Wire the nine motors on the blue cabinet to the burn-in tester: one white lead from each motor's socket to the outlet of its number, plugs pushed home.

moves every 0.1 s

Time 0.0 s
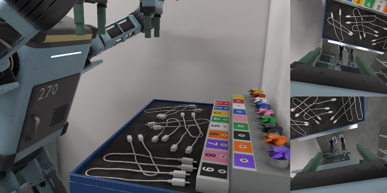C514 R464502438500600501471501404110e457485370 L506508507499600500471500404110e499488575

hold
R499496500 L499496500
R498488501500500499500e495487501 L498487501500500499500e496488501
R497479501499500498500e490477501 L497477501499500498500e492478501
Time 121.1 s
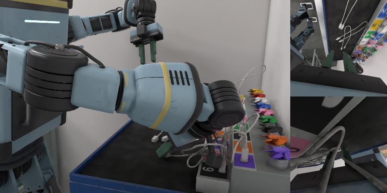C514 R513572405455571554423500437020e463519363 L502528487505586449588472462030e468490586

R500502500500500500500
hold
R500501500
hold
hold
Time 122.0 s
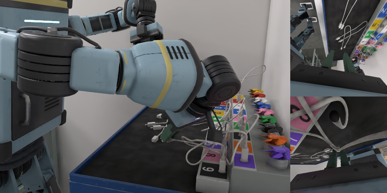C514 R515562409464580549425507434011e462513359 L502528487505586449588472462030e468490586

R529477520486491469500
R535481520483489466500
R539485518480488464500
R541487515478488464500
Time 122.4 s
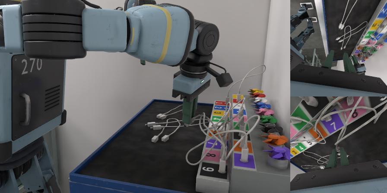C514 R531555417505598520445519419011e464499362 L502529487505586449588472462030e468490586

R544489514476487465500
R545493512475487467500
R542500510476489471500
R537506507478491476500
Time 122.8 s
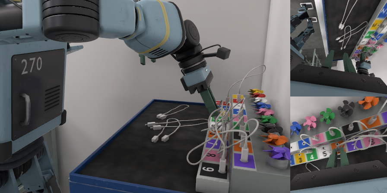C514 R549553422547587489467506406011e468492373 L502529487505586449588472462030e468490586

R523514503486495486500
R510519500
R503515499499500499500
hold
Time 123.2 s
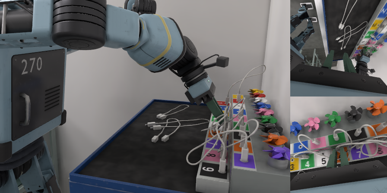C514 R554558422555582483470501405011e470495379 L502529487505586449588472462030e468490586

hold
hold
R499504499
R498507499501501499500
R499509499
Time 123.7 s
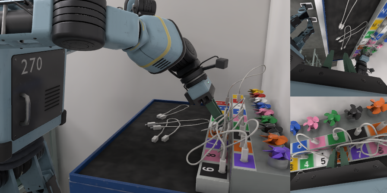C514 R553559422555582483470501405011e470496379 L502529487505586449588472462030e468490586

R500508499500500500500
R500508500
R499509500
R499510500
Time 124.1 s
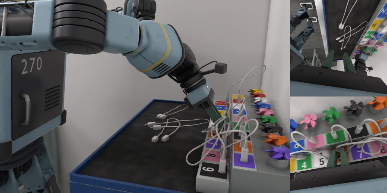C514 R553562422556581483470501405011e470497379 L502528487505586449588472462030e468490586

R499511500
R499510500
hold
hold
R499503500
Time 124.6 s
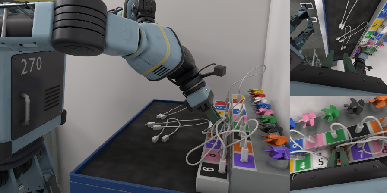C514 R553564422557581483470501405011e470498379 L501529487505586449588472462030e468490586

R499500500
R499499500
hold
hold
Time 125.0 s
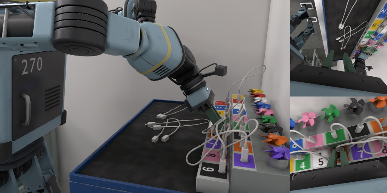C514 R553564422556581483470501405011e470498379 L502529487505586449588472462030e468490586

hold
R499499500500500500514 L501508493503507503500
R498497500500500500507 L502517485505515507500
R491488501 L502525477505521510500
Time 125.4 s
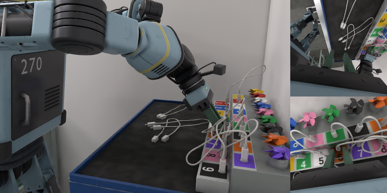C514 R553563422556581483470501405025e470498379 L502532484495588452584478451030e474489581

R484475503e496478492 L503529474504526513500e539503458
R479461505501501500500 L503531472503529515500
R474455503503503501512 L503531471500529516500
R466465492512509502500 L503532471497528517500
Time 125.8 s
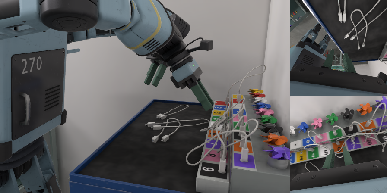C514 R544548424555582484468503405026e467486374 L503545472458584465560497420030e491494560

R459477481521516502500 L504532472495526517500
R456486475525521504500 L503534477495520514500
R455488475526522505500 L502536484496514510500
R455489476526523506500 L501532493497507504500
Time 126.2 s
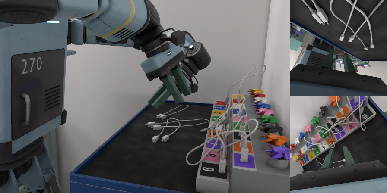C514 R523539413549587501440535428030e456484351 L504562462431569478531501405030e499508538

R455490476526523507500 L501524499e501510492
R455489476525523509500e459505456 L501513501
R455489475524523510500e456505459 L500505500
R455489475524523511500e452508462
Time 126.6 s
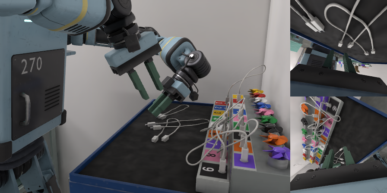C514 R503534403542589519417546469030e438486332 L504567462431569478530500405030e499511536

R455490475523523512500
R458488476522522513500
R462491479520519513500
R470493484515515511500
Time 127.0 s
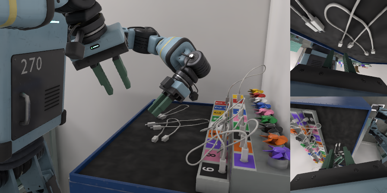C514 R487530394536587533407536506030e416491319 L504567462431569478530500405030e499511536

R478494488510511508500
R489497493506506505500
hold
hold
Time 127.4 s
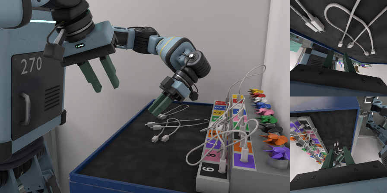C514 R481529391533586539406528519030e408493317 L504567462431569478531500405030e499511536

hold
L500511500501500500496
R499500500 L500521500
L499524499501500500500
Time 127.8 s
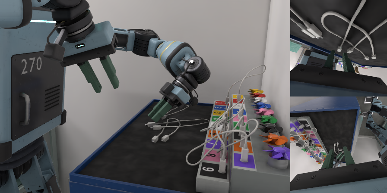C514 R481529391533586539406528519030e408493317 L504572462431569478530501405026e499513535

L500518500
L500510501
L500504500
L500503500501500499474
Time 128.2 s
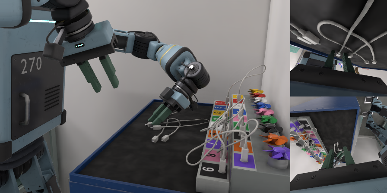C514 R481528391533586539406528519030e408492317 L504575462431570478531501405026e499515534

hold
hold
hold
hold
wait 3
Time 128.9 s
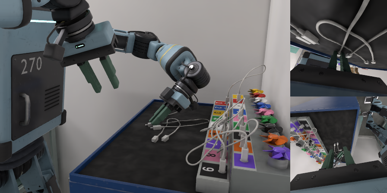C514 R481529391533586539406528519030e408493317 L504575461432570478531500405011e499515534

L499489502
L502476504500501497500
L517471508497503487500
L531476515495505476500e498470520
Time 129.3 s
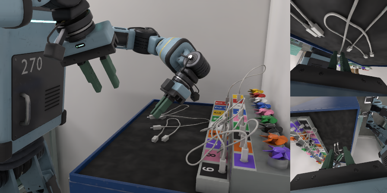C514 R481528391533586539406528518030e408493317 L507568463438576479529497404011e499510537

L541483519495507469500
L546489521496508465500
L548492522497508464500
L549492522498509463500
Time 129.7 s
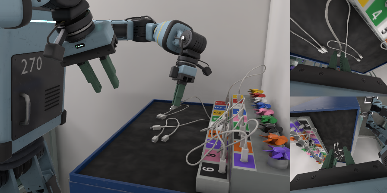C514 R481529391533586539406528519030e408493317 L527562472480595477511479403011e496499548

L549493522500509463500
L549494522502509463500
L550495523503509463500e490495521
L549496523505509463500
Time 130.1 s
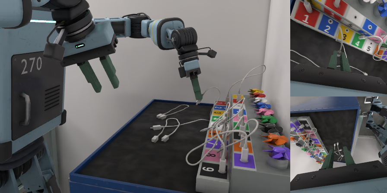C514 R481529391533586539406528519030e408493317 L546560480524594478488480403011e492496558

L545497522506508465500
L540497518506506469500
L531504511504503480500
L521511504502501490500
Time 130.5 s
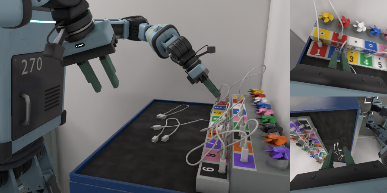C514 R481528391533586539406528518030e408493317 L566559489565573479471499404011e489499563

L510509500
L503504500500500499500
hold
hold
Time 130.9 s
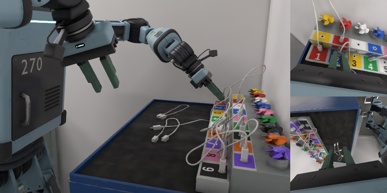C514 R481528391533586539406528519030e408493317 L569561489567571479470500405011e490501562

L500501500500500500500
hold
L505502498
L509502497
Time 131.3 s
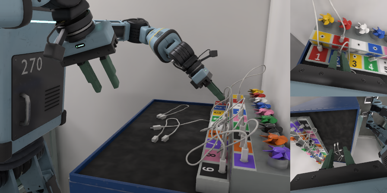C514 R481529391533586539406528519030e408493317 L570561488567571479470500405011e490501561

L508503497
L505504498
L502506499
L501507500
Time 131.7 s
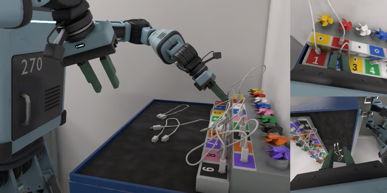C514 R481529391533586539406528519030e408493317 L572563487567571479470500405011e492502559

L500508500
L500509500
L501510500
L501511500
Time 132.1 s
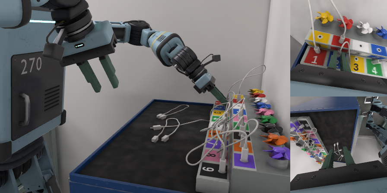C514 R480528391533586539406528519030e408493317 L572565487568570479470500405011e492504559

hold
L501508500
hold
hold
L501503500
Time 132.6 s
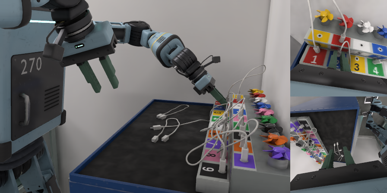C514 R481529391533586539406528519030e408493317 L572566487568570479470500405011e492504559

L501500500
L501499500
hold
hold
hold
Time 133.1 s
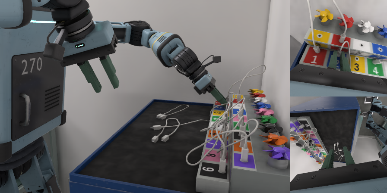C514 R481529391533586539406528519030e408493317 L572566487567571479470500405011e492504559

L500499500500500500515
L500499500500500500507
hold
hold
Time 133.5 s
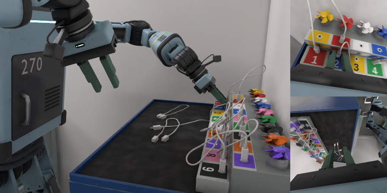C514 R481528391533586539406528519030e408493317 L572566487567571479470500405018e492503559

L499499501
L491491503
L481480505
L474467507e488481519
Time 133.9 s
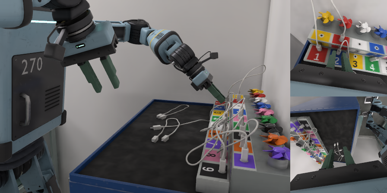C514 R481529391533586539406528519030e408493317 L568562489567571479470500405018e490502562

L471461505499499504512
L466474492496496516500
L462493479494494528500
L460503471493493536500
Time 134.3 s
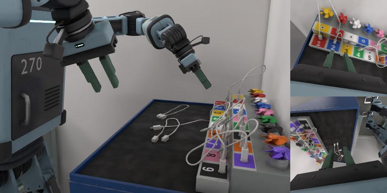C514 R481528391533586539406528519030e408493317 L554551486552583479476490403030e488493565

L458507468493491539500
L456508468495491539500
L456507468497490539500
L457505468498490540500
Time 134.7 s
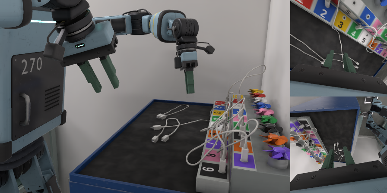C514 R481529391533586539406528519030e408493317 L537553475508597476497476403030e494494552

L457504468500490540500
L457504469502491539500e512514463
L458504470504491538500
L464511475504493533500
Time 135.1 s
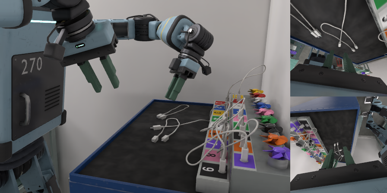C514 R481528391533586539406528519030e408493317 L516555460450583476527489404030e500500536

L472520480504495526500
L485525489502497515500
L495524496501499505500
L500515500
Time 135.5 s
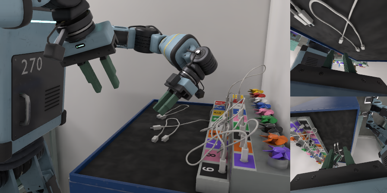C514 R481529391533586539406528519030e408493317 L508564454432569476533500406030e500510528

L500506500
hold
hold
L501508500500500500496
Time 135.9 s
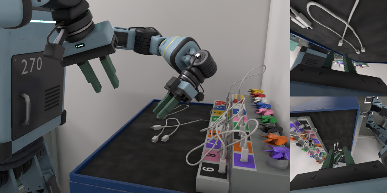C514 R481529391533586539406528519030e408493317 L508566454432570476533500406030e500511528

L501515500
L500519500500500499500
L501518500
L501515500
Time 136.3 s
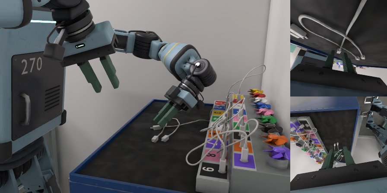C514 R481529391533586539406528519030e408493317 L509574454433570476533500406026e500515527

L500511500
L500506500
hold
hold
